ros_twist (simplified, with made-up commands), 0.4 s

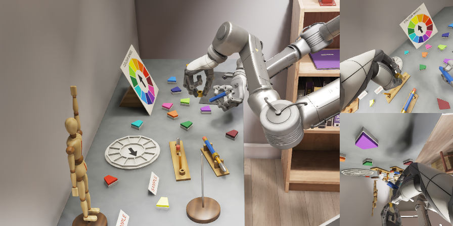R 644 -11 120, 56 76 33, -34 58 -74, 1, tips 18 39 122, 19 66 124, 7 48 72, -11 45 63. L 676 120 212, -3 0 -100, -100 2 3, 11, tips 16 -37 134, 26 -65 135, 7 -63 135, -11 -46 60. Base. Camera 400 1544 1025, 22 -82 -52, -97 -23 -5

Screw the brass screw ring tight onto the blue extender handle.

right_twist: {linear: {x: -0.006, y: 0.042, z: -0.003}, angular: {x: 0.70, y: 1.53, z: 0.01}}
right_gripper: {position: 0.000}
right_thumb: {thumb_x: 0.000, thumb_y: 0.000, thumb_z: 0.000}
right_index: {index_x: 0.000, index_y: 0.000, index_z: 0.000}
right_middle: {middle_x: 0.000, middle_y: 0.000, middle_z: 0.000}
right_ring: {ring_x: 0.000, ring_y: 0.000, ring_z: 0.000}
left_twist: {linear: {x: -0.071, y: -0.201, z: 0.014}, angular: {x: -0.02, y: -0.05, z: -0.14}}
left_gripper: {position: 0.000}
left_thumb: {thumb_x: 0.000, thumb_y: 0.000, thumb_z: 0.000}
left_index: {index_x: 0.000, index_y: 0.000, index_z: 0.000}
left_middle: {middle_x: 0.000, middle_y: 0.000, middle_z: 0.000}
left_ring: {ring_x: 0.000, ring_y: 0.000, ring_z: 0.000}
cmd_vel: {linear: {x: 0.000, y: 0.000}, angular: {z: 0.000}}
